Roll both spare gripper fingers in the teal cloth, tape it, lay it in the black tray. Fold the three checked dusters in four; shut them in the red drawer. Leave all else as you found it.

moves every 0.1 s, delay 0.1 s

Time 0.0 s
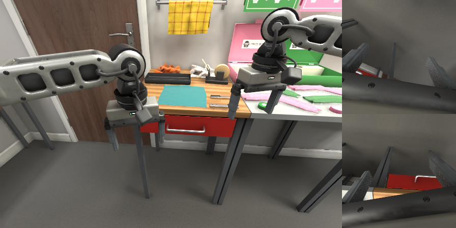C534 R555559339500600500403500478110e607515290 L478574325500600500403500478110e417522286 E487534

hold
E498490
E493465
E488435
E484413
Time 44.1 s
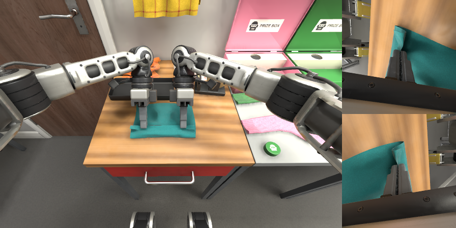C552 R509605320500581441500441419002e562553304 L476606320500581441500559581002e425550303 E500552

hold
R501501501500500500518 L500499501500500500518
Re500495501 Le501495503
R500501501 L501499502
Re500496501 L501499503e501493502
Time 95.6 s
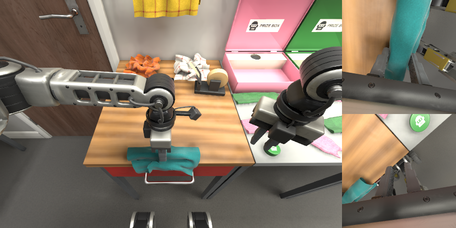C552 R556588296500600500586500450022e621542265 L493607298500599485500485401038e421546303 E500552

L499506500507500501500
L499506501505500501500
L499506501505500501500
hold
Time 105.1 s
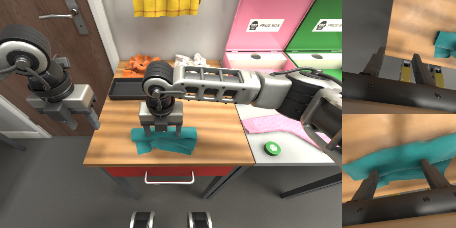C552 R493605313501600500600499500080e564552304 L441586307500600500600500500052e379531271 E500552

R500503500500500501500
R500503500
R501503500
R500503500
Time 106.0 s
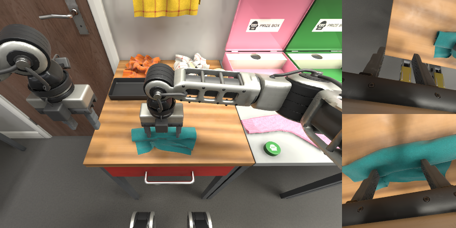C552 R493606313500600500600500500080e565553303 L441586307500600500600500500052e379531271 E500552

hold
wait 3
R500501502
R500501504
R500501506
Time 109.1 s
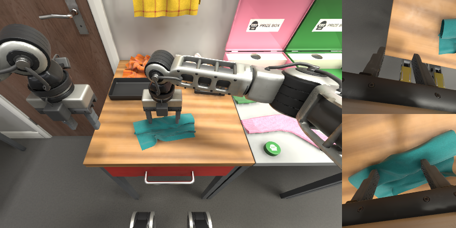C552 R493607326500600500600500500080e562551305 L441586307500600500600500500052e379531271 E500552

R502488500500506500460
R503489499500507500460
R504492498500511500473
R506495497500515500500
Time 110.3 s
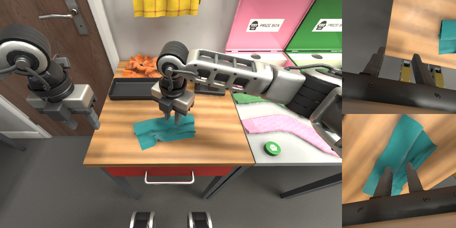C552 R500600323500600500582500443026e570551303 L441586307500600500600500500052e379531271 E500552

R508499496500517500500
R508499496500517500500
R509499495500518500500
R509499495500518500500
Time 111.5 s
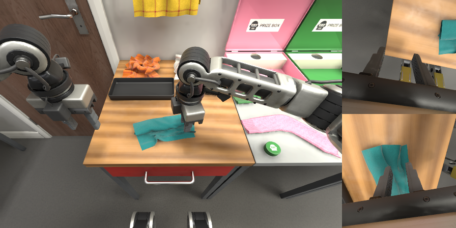C552 R511601317500600500517500402026e580557298 L441586307500600500600500500052e379531271 E500552

R502510498500507500500
R501510499
R501510500
R501510500500500500500
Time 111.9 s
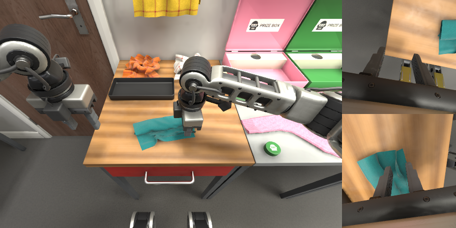C552 R512606317500600500506500400026e581560296 L441586307500600500600500500052e379531271 E500552

R500509500
R500508500
R500505500
R500502500
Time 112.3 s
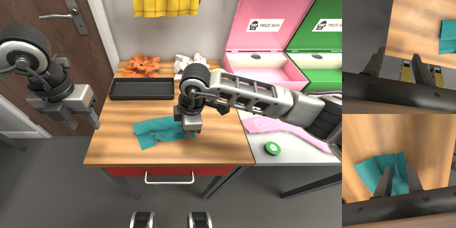C552 R512609316500600500506500400026e581561295 L441586307500600500600500500052e379531271 E500552

hold
hold
R500500500500500500474
hold
hold
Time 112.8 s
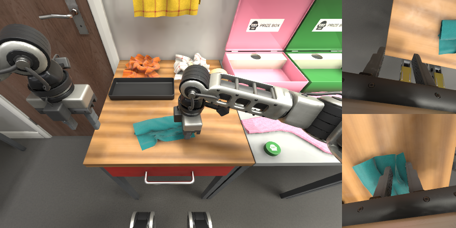C552 R512610316500600500506500400025e581561295 L441586307500600500600500500052e379531271 E500552

hold
hold
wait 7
R500494500
R499488501
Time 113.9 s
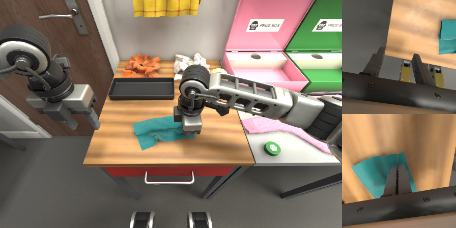C552 R512610316500600500506500400002e581561295 L441586307500600500600500500052e379531271 E500552

R499485501
R499485502500501499500
R500485504
R499485506500500500500
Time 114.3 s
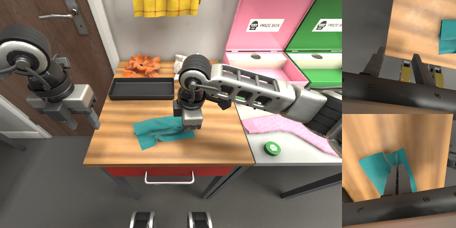C552 R512602318501600500505500400002e580558297 L441586307500600500600500500052e379531271 E500552

R499485506
R499486507
R499486508
R500487509
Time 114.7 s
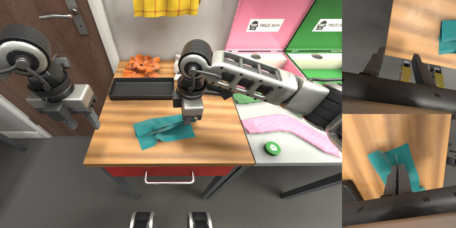C552 R511597320500600500505500400002e579556299 L441586307500600500600500500052e379531271 E500552

R500489510
R499490512
R499490512
R499491513
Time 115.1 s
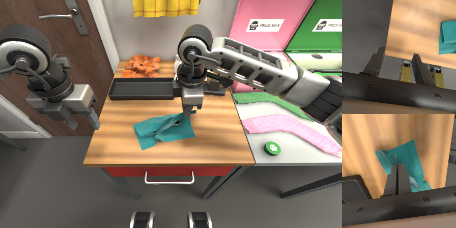C552 R511592325500600500505500400002e577553300 L441586307500600500600500500052e379531271 E500552

R499491513
R500492513
R500492513
R499492512
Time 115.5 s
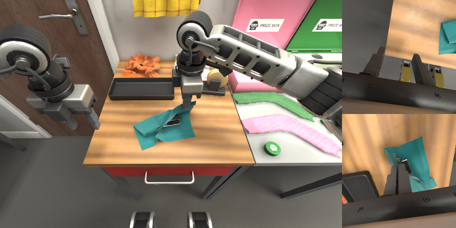C552 R511588330500600500505500400002e575550302 L441586307500600500600500500052e379531271 E500552

R499495507
hold
hold
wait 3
L509502501500507500466
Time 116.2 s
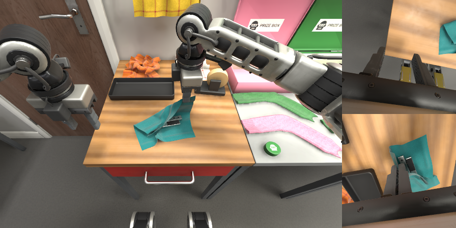C552 R511586333500600500505500400002e574548303 L441586307500600500600500500052e379531271 E500552

L518505502500515500500
L522506502500518500500
L521506502500517500500
R500499500 L521506502500517500500
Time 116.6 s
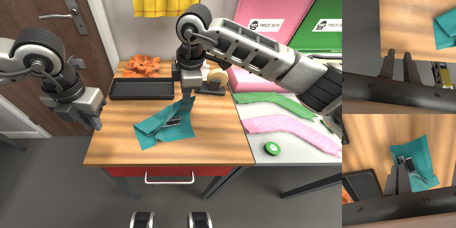C552 R511586333500600500505500400002e574548303 L447587308500600500599500483018e382533277 E500552

L521506502500517500500
L521506502500517500500
L521506502500517499500
L521506502500517499500
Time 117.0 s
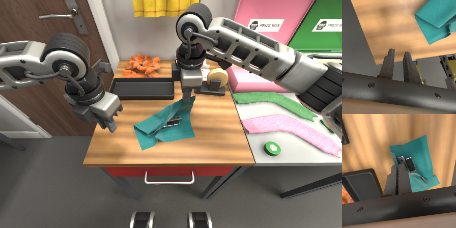C552 R511586333500600500505500400002e574548303 L457590309499600500591501458018e389535285 E500552

L521506502500518500500
L521506502500518500500
L520507502500517500500
L519509502500515500500
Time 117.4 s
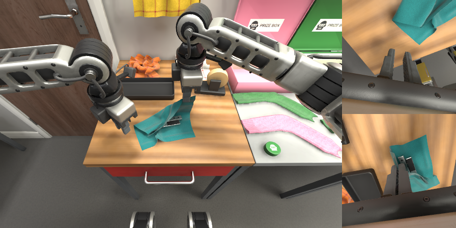C552 R511586333500600500505500400002e574548303 L466593310500600500577500436018e396537291 E500552

L519511503500514500500
L518512503500514499500e516503510
L517513503500514499500
L516513502501514500500
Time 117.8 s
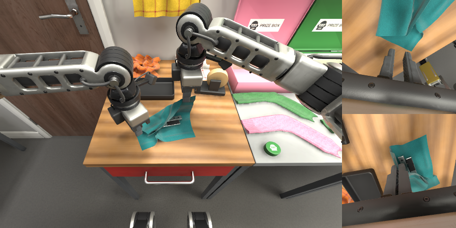C552 R511586333500600500505500400002e574548303 L474597311500600500560500420018e403539296 E500552

L514513502501513500500
L510512502
L505511501500502500500
L502511500
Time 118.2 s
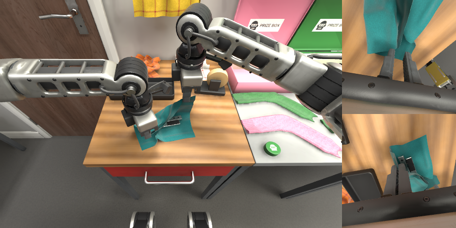C552 R511586333500600500505500400002e574548303 L480603312500600500546500411018e409541299 E500552

L501510499
L500506500
hold
hold
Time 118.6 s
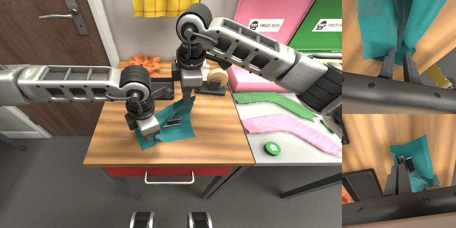C552 R511586333500600500505500400002e574548303 L480607312500600500546500411018e410543299 E500552

hold
L501501500
L503502500
L503502500
L502502501
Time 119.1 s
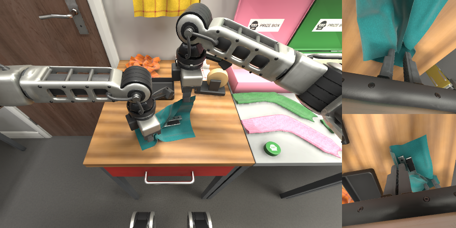C552 R511586333500600500505500400002e574548303 L481607312500600500546500411018e410544299 E500552

L502503501
L501504500
L501505500
L500504500
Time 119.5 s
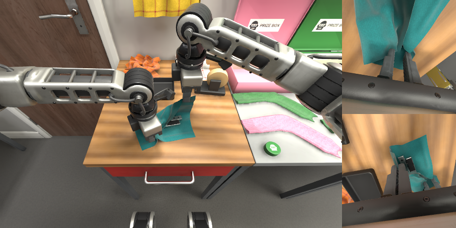C552 R511586333500600500505500400002e574548303 L482609312500600500546500411018e411544299 E500552

L500502500
hold
hold
L500500501499500499482
L500500502
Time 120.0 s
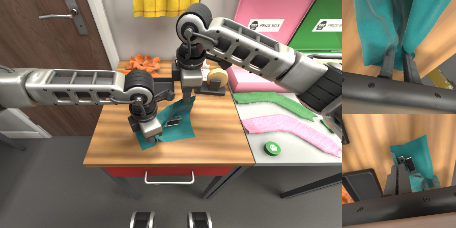C552 R511586333500600500505500400002e574548303 L482609312500600500546500411018e411545299 E500552

L499501502500500500500
L499500502
L499500502
hold
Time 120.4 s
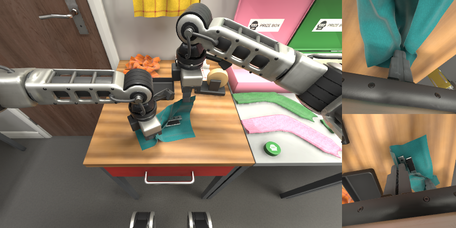C552 R511586333500600500505500400002e574548303 L481610313500600500546500411000e411545299 E500552

L499500502
hold
hold
hold
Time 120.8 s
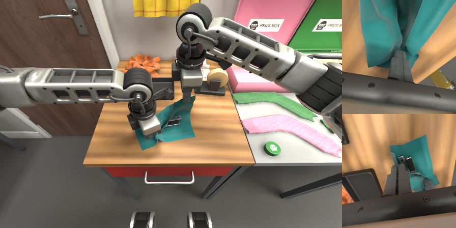C552 R511586333500600500505500400002e574548303 L481610314500600500546500411000e411545299 E500552

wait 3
L498494500
L497488500
L496485501
L495486501
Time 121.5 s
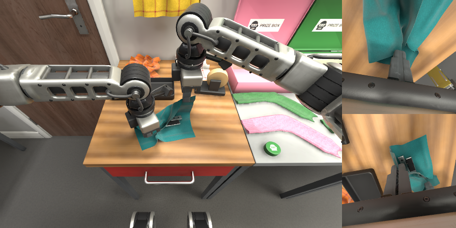C552 R511586333500600500505500400002e574548303 L480606314500600500546500411000e410543299 E500552

L495487501500501500500
L495488502500503500500
L494488503500503500500
L493488504500503500500
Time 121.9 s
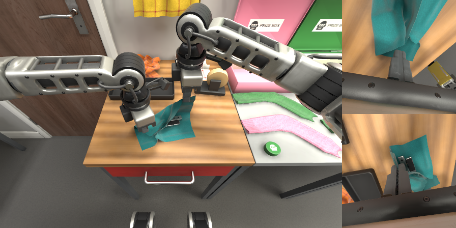C552 R511586333500600500505500400002e574548303 L478601314501600500543500410000e408540299 E500552

L493488504500503501500
L494488504500503501500
L494488504500503500500
L494489505500503500500
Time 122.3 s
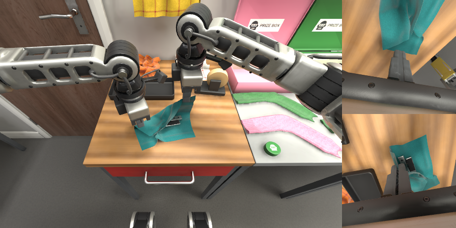C552 R511586333500600500505500400002e574548303 L475595316500600500539500408000e406537298 E500552

L494491506499503500500
L494492509500504500500
L495492510500504500500
L495492510500504500500
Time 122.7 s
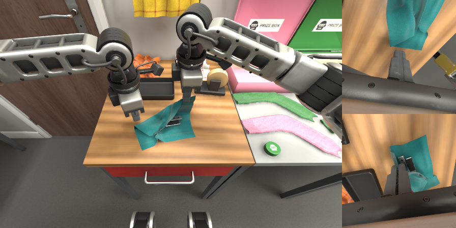C552 R511586333500600500505500400002e574548303 L473591319500600500534500406000e404535297 E500552

L495493510500504500500
L494494510500504500500
L495493510500504500500
L495493509500503500500
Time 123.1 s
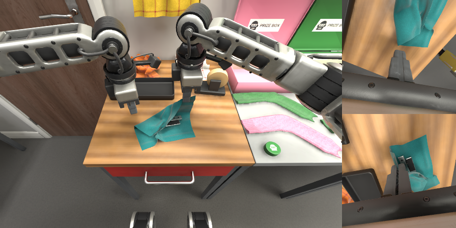C552 R511586333500600500505500400002e574548303 L470588324500600500529500404000e403533297 E500552

L497496506500502500500
hold
hold
hold
R501501506
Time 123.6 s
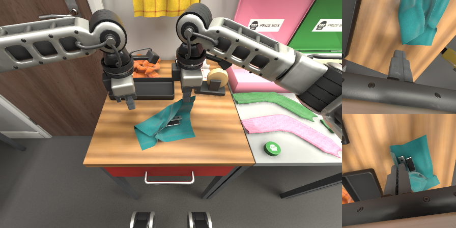C552 R511586333500600500505500400002e574548303 L469587326500600499526499404000e403532297 E500552

R502501512
R502501514
R501501514
R501501514
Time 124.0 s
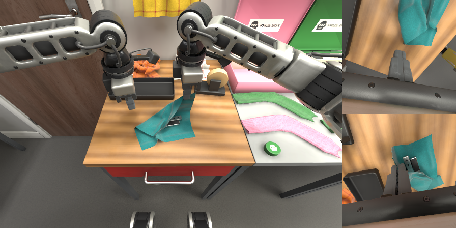C552 R511587337500600500505500400002e573547304 L469587326500600500526499403000e403532297 E500552

R501500514
R502500514
R502501514
R502501514
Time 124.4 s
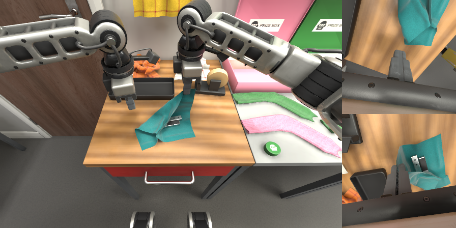C552 R512587343500600500505500400002e571546305 L469587326500600500526500403000e403532297 E500552

R501501512
R501500507
R501500503
hold
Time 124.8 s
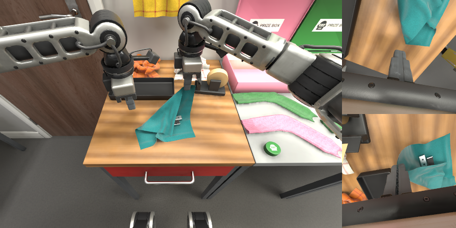C552 R513587348500600500505500400002e569545305 L469587326500600499526499403000e403532297 E500552

hold
hold
hold
L506501498500493500540
L511503496500486500540
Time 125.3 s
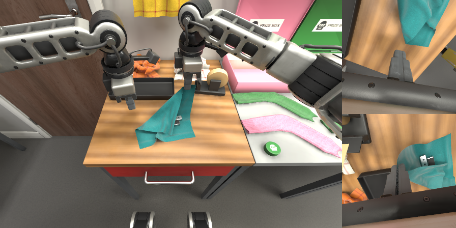C552 R513587348500600500505500400002e569545305 L469587326500600500527500404000e403532297 E500552

L514504495500483500540
L513504495500482500540
L513504495501482500540
L513505495501483500521
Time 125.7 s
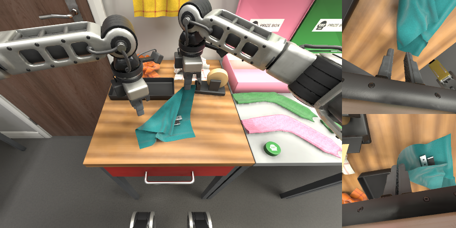C552 R513587348500600500505500400002e569545305 L475588323500600500551500414036e407534299 E500552

L513505495500483500500e509499505
L513504495500483500500e510500505
L513503495500483500500
L513504495500483500500
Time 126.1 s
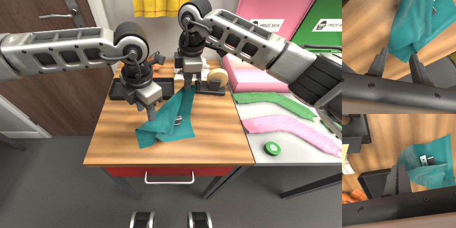C552 R513587348500600500505500400002e569545305 L481590321500600500571500430042e411534301 E500552

L513505496500483500500
L513506496500483500500
L514508496500483500500
L515511497500484500500
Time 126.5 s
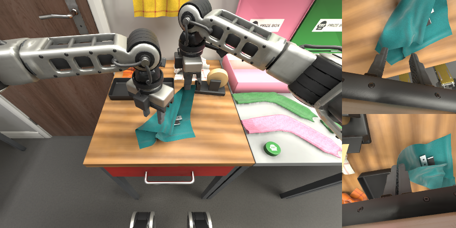C552 R513587348500600500505500400002e569545305 L487593319500600500587500451042e416537303 E500552

L516513498500485500500
L516513498500485500500
L514513499500485500500
L512513499500486500500
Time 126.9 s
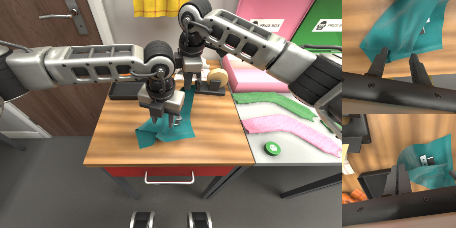C552 R513587348500600500505500400002e569545305 L494599318500600500597500475042e423541305 E500552

L509512499500491500500
L505510499
L501510499
L500510500
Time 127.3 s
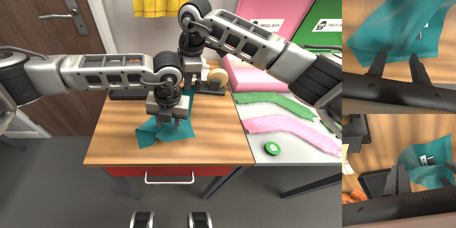C552 R513587348500600500505500400002e569545305 L497604318499600500599501483042e426544305 E500552

L500510501
L500510500
L500510499
L500510500
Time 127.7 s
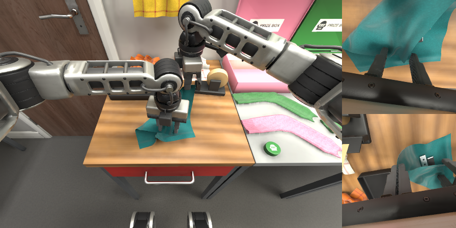C552 R513587348500600500505500400002e569545305 L497607318500600500599500483042e426545305 E500552

hold
L499510500
hold
hold
L499510500499500498460
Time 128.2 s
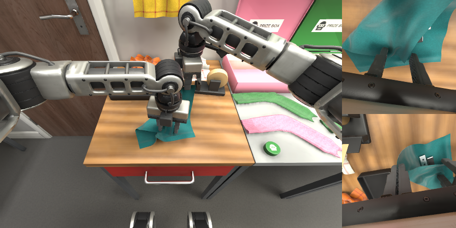C552 R513587348500600500505500400002e569545306 L497607319498600501599502483042e427546305 E500552

L499510500499500498460
L500510499498500498465
hold
hold
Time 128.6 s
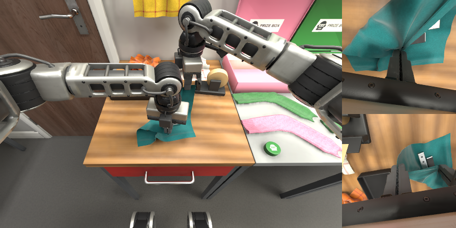C552 R513587348500600500505500400002e569545305 L497609318499600501599501483002e426546304 E500552

hold
hold
hold
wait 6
L498495499500502501500
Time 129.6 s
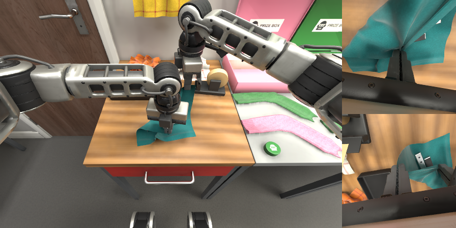C552 R513587348500600500505500400002e569545305 L497609318500600500599500483002e426547304 E500552

R499499501 L497488499
L496484501500502500500
L495484502500504500500
L494486502499507500500
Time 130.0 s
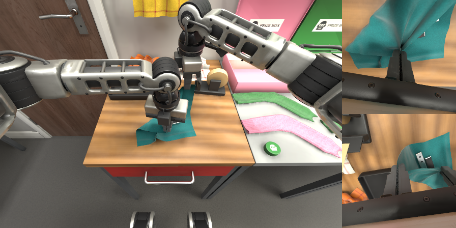C552 R512587348500600500505500400002e569545305 L496605318500600501598500481002e425544304 E500552

L492488503499511500500
R500500499 L490489504500513500500
L490489504500513500500
R500501499 L490489504500513501500
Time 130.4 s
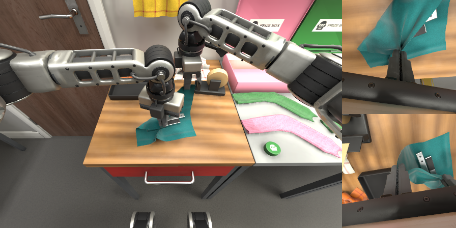C552 R512587348500600500505500400002e569545305 L492599320500600500593500464002e421540304 E500552

L489490504500513501500
L489490504500513500500
L489490505500513500500
R500501499 L490490505500513500500
